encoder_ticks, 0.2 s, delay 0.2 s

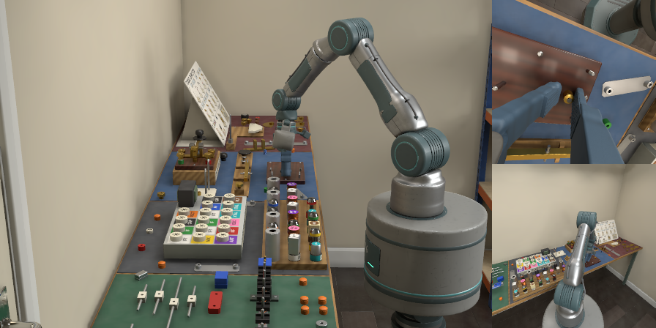R joints 58 38 98 10 53 -56, 342 -432 793, 3 21 -98, 15 97 21, 22. Torso joints 63. Base. Camera 744 1912 1626, -11 -94 -32, -99 12 -1
2707,2484,3167,2162,2649,1414,22,63,0,0,2048

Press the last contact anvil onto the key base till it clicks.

2703,2470,3168,2161,2662,1420,22,63,0,0,2048
